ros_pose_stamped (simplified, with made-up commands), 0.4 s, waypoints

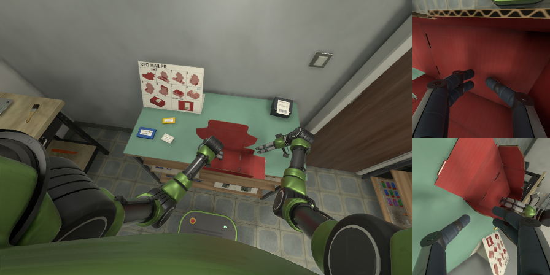R 547 -225 86, -16 74 -65, -61 45 66, 39, tips 0 -29 146, 12 27 147, -12 28 146. L 484 15 24, 19 -39 -90, 6 92 -38, 19, tips 0 16 144, 12 -20 147, -12 -20 147. Base. Camera 95 11 935, 49 8 -87, 17 -99 0
right_pose: {position: {x: 0.5474, y: -0.2246, z: 0.0857}, orientation: {x: -0.326, y: 0.849, z: 0.411, w: 0.066}}
right_gripper: {position: 0.0391}
right_thumb: {thumb_x: 0.0000, thumb_y: -0.0288, thumb_z: 0.1457}
right_index: {index_x: 0.0115, index_y: 0.0273, index_z: 0.1467}
right_middle: {middle_x: -0.0115, middle_y: 0.0275, middle_z: 0.1464}
left_pose: {position: {x: 0.4837, y: 0.0146, z: 0.0242}, orientation: {x: 0.009, y: 0.975, z: -0.197, w: 0.097}}
left_gripper: {position: 0.0185}
left_thumb: {thumb_x: 0.0000, thumb_y: 0.0157, thumb_z: 0.1441}
left_index: {index_x: 0.0115, index_y: -0.0202, index_z: 0.1469}
left_middle: {middle_x: -0.0115, middle_y: -0.0197, middle_z: 0.1468}
base: {forward: 0.0000, left: 0.0000, turn_left: 0.000}

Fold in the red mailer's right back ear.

right_pose: {position: {x: 0.5396, y: -0.1784, z: 0.0664}, orientation: {x: -0.323, y: 0.850, z: 0.410, w: 0.071}}
right_gripper: {position: 0.0395}
right_thumb: {thumb_x: 0.0000, thumb_y: -0.0290, thumb_z: 0.1457}
right_index: {index_x: 0.0115, index_y: 0.0279, index_z: 0.1467}
right_middle: {middle_x: -0.0115, middle_y: 0.0271, middle_z: 0.1463}
left_pose: {position: {x: 0.4817, y: 0.0130, z: 0.0141}, orientation: {x: 0.009, y: 0.975, z: -0.201, w: 0.094}}
left_gripper: {position: 0.0390}
left_thumb: {thumb_x: 0.0000, thumb_y: 0.0368, thumb_z: 0.1491}
left_index: {index_x: 0.0115, index_y: -0.0200, index_z: 0.1469}
left_middle: {middle_x: -0.0115, middle_y: -0.0195, middle_z: 0.1468}
base: {forward: 0.0001, left: 0.0001, turn_left: 0.000}
